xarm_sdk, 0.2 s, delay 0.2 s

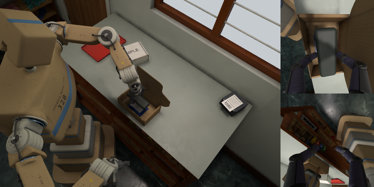R 343 -287 147, 14 31 -94, -99 0 -15, 45, tips 0 -31 146, 0 31 146. L 451 100 120, 11 13 -98, 71 68 17, 50, tips 0 33 145, 0 -33 146. Base. Camera 414 -541 1227, 4 52 -85, 100 -4 2
right.set_servo_cartesian([343.4, -287.1, 146.9, -171.2, 18.0, -87.2])
right.set_gripper_position(303)
right.move_thumb(0.0, -31.0, 146.0)
right.move_index(0.0, 30.5, 146.4)
left.set_servo_cartesian([451.1, 99.9, 120.4, 170.1, -0.8, 134.0])
left.set_gripper_position(336)
left.move_thumb(0.0, 33.4, 145.4)
left.move_index(0.0, -33.1, 146.2)
base.move(0.0, 0.0, 0.0)

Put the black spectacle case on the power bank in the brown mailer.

right.set_servo_cartesian([343.1, -286.9, 147.0, -171.2, 17.9, -87.2])
right.set_gripper_position(304)
right.move_thumb(0.0, -31.2, 145.7)
right.move_index(0.0, 30.6, 146.3)
left.set_servo_cartesian([460.3, 96.0, 119.9, 169.8, -0.4, 133.9])
left.set_gripper_position(239)
left.move_thumb(0.0, 15.8, 140.8)
left.move_index(0.0, -6.7, 138.4)
base.move(0.0, 0.2, 0.0)
